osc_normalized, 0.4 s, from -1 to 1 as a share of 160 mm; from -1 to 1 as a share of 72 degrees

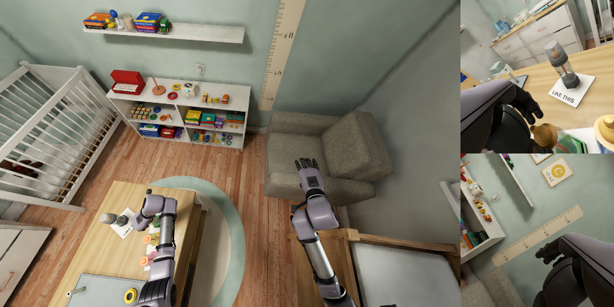R 408 -369 1163, 42 -38 -82, 89 2 45, 96, tips 15 -12 123, 26 105 124, 5 106 125, -16 106 122, -40 102 103. L 393 392 938, 1 3 -100, 36 -93 -2, 44, tips 14 -16 124, 23 -75 126, 5 -75 126, -11 -41 63, -27 -38 57. Base. Camera 224 -12 1800, 48 -9 -87, -19 -98 0

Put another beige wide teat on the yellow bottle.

[0.000, 0.000, 0.000, 0.000, 0.000, 0.000, -1.00, 0.000, 0.000, 0.000, 0.000, 0.000, 0.000, 0.000, 0.000, 0.000, 0.000, 0.000, 0.000, 0.000, 0.000, 0.000, -0.012, 0.002, 0.043, 0.000, 0.000, 0.000, 0.11, 0.006, -0.013, -0.001, 0.000, 0.000, 0.000, 0.000, 0.000, 0.000, 0.000, 0.000, 0.000, 0.000, 0.001, 0.007, 0.000, 0.000, 0.000]
